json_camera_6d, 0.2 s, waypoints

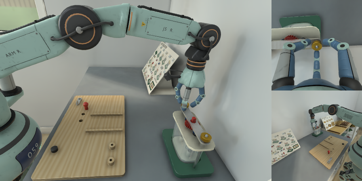R 196 52 566, -3 87 50, 48 -42 77, 37, tips 0 -27 147, 23 13 147, -23 13 147. Base. Camera 492, 4 -87 -49
{"arm": {"position": [0.196, 0.052, 0.566], "rotation": [-0.876, -0.265, 0.403, 0.481, -0.421, 0.769], "gripper": 0.037, "thumb": [0.000, -0.027, 0.147], "index": [0.023, 0.013, 0.147], "middle": [-0.023, 0.013, 0.147]}, "base": [0.000, 0.000, 0.000]}

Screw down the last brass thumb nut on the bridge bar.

{"arm": {"position": [0.196, 0.052, 0.566], "rotation": [-0.999, -0.046, 0.009, 0.031, -0.498, 0.866], "gripper": 0.037, "thumb": [0.000, -0.027, 0.147], "index": [0.023, 0.014, 0.146], "middle": [-0.022, 0.013, 0.147]}, "base": [0.000, 0.000, 0.000]}
